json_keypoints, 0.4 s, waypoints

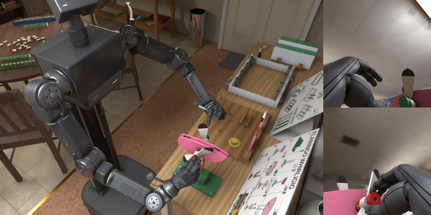R 540 -27 220, 3 100 0, 64 -2 77, 19, tips 12 22 105, 20 53 106, 5 55 106, -8 34 55, -18 33 50. L 519 183 221, 22 -97 0, -44 -10 -89, 36, tips 13 -15 105, 20 -64 106, 5 -64 106, -8 -34 55, -18 -33 50. Base. Camera 733 -494 981, -41 59 -70, 84 53 -4
{"right": {"points": [536.3, -147.3, 219.7, 526.9, -26.9, 205.1, 552.2, -27.7, 235.3], "thumb": [12.4, 22.2, 104.9], "index": [20.0, 53.2, 106.3], "middle": [5.0, 55.2, 106.2], "ring": [-8.1, 34.1, 55.3], "little": [-17.7, 32.8, 49.9]}, "left": {"points": [492.2, 300.4, 220.7, 506.5, 180.5, 195.9, 531.5, 186.4, 246.1], "thumb": [13.0, -14.9, 104.8], "index": [19.9, -63.8, 105.5], "middle": [5.0, -64.0, 105.8], "ring": [-8.0, -33.8, 55.1], "little": [-17.9, -33.2, 49.7]}, "base": [0.0, 0.0, 0.000]}

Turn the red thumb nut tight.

{"right": {"points": [536.8, -146.0, 219.5, 529.3, -25.7, 216.6, 550.6, -26.3, 223.1], "thumb": [14.2, 37.7, 100.2], "index": [18.5, 44.6, 103.6], "middle": [5.0, 48.1, 102.5], "ring": [-8.1, 34.1, 53.3], "little": [-17.8, 32.8, 47.9]}, "left": {"points": [492.5, 300.8, 220.5, 506.8, 180.9, 195.7, 531.8, 186.7, 245.8], "thumb": [13.5, -15.2, 104.9], "index": [20.4, -63.4, 105.5], "middle": [4.9, -64.1, 105.7], "ring": [-8.0, -33.9, 55.3], "little": [-17.5, -33.3, 49.2]}, "base": [0.1, 0.1, 0.000]}
